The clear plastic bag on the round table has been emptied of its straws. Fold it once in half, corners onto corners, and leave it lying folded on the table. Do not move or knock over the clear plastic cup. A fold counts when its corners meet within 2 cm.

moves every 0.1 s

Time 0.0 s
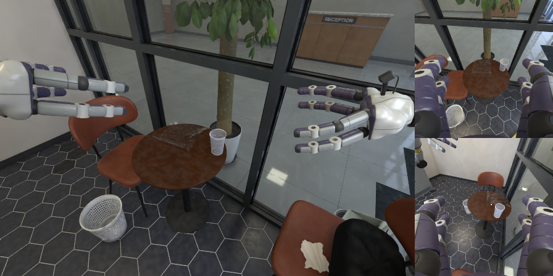C539 R582580374413531537536490593202t529383735i529616735m471616735r471384735e709613256 L421554365535541584592503460202t529617735i529383734m471383734r471617734e315606273

Rt500496499i500504499m500498500r500502500
Rt500480489i500515493m500497500r500503500
Rt500479488m500492502r500508502
Rt500479488i500515493m500491502r500509502
Rt500488492i500514492m500491502r500509502
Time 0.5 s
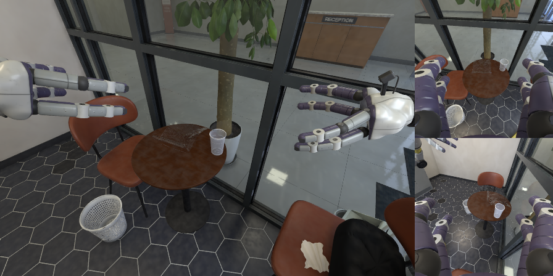C539 R582580374413531537536490593202t529359722i529633727m471608736r471392736e709613256 L421554365535541584592503460202t529617735i529383734m471383734r471617734e315606273

Ri500514492m500493501r500507501
Rt500495497i500514492m500494501r500506501
Rt500495497i500514491m500494501r500506501
Rt500495497i500512491m500494500r500506500
Rt500495496m500495500r500505500
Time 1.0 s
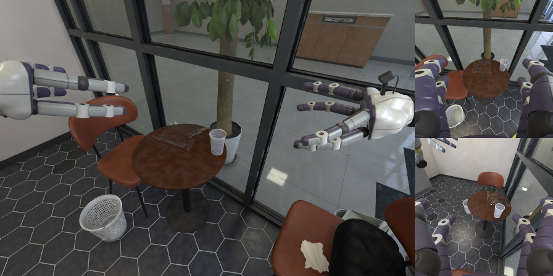C539 R582580374413531537536490593202t529350716i529654714m471598738r471402738e709613256 L421554365535541584592503460202t529617735i529383734m471383734r471617734e315606273

Rm500495500r500505500
Ri500502499m500495500r500505500
Rm500495500r500505500
Rm500495500r500505500 Lt500503499i500497499m500503500r500497500
Rm500495499r500505499 Lt500520490i500485494m500504501r500496501
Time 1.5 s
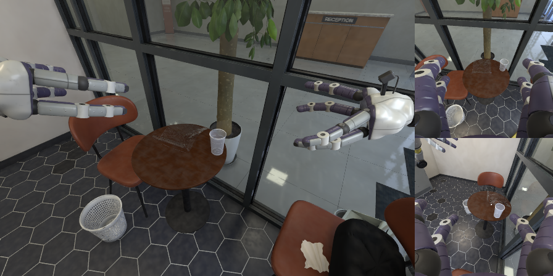C539 R582580374413531537536490593202t529348713i529657712m471591737r471409737e709613256 L421554365535541584592503460202t529619734i529382734m471385735r471615735e315606273

Rm500495499r500505499 Lt500521488i500485493m500508502r500492502
Rm500495499r500505499 Lt500517490i500485493m500509502r500491502
Rm500494499r500506499 Lt500507496i500486492m500508502r500492502
Rm500494499r500506499 Lt500502499i500486492m500507501r500493501
Rm500494499r500506499 Lt500502499i500489493m500506501r500494501
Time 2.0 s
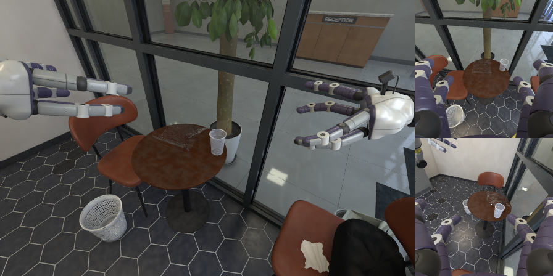C539 R582580374413531537536490593202t529348713i529657712m471581736r471419736e709613256 L421554365535541584592503460202t529640722i529358722m471396737r471604737e315606273

Rm500494499r500506499 Lt500503498i500494496m500506500r500494500
Rm500495499r500505499 Lm500506500r500495500
Lt500502499m500505500r500495500
Rm500498500r500502500 Lm500506500r500494500
Rt500501501m500499500r500501500 Lm500506500r500494500
Lm500506500r500494500
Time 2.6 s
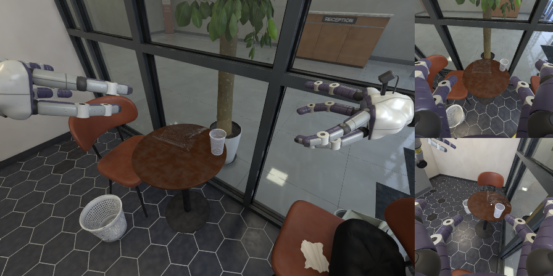C539 R582580374413531537536490593202t529348714i529657712m471576735r471424735e709613256 L421554365535541584592503460202t529643720i529354719m471406737r471594737e315606273

Rt500503502 Lm500506500r500494500
R498500501 L501502504m500505499r500494499
R494501502500499499500t500502502 L504505511499500500500m500505499r500495499
R489502505499498499500t500502502 L507511520498500501500m500505499r500495499
R485502507499498498500 L509515528498500501500m500506499r500494499
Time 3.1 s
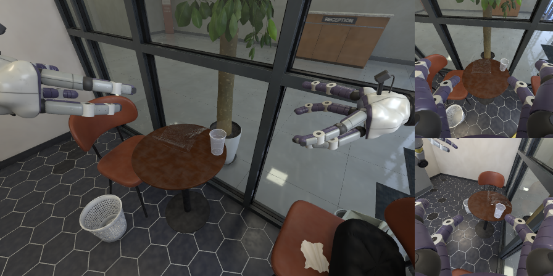C539 R579580375413532536535490593202t529351716i529657712m471576735r471424735e709613259 L423556369535543583592503460202t529643721i529354719m471415736r471585736e317607276

R480503508498497497500t500500501 L512519536497500501500m500506499r500494499
R476502510498497497500 L514522543497500501500m500506499r500494499
R474504512498497497500t500499499 L516525548497500501500m500506499r500494499e524513523
R474504512499496497500t500497498 L518527550497500501500t500499501e526514523
R473503511499496497500 L518528550497500501500e525512522
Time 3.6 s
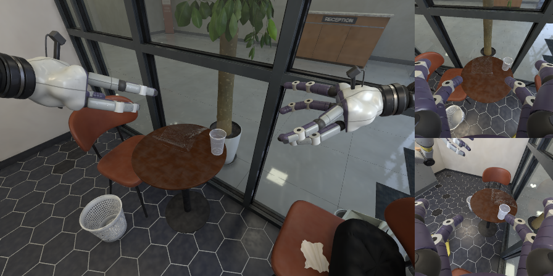C539 R567583379412538529528492596202t529350716i529657712m471576735r471424735e701614276 L430568391534550580591503459202t529643721i529354719m471424735r471576735e327611288

R473503511499496497500t500499500 L517528549497500501500e524511520
R473504510498497497500t500499500 L516527547497500501500e524509519
R473503511498497497500t500499499 L517526547497500501500e525508519
R472503511498497497500t500497498 L518527549497500501500
R473504512499497497500t500497498 L517529550498499501500
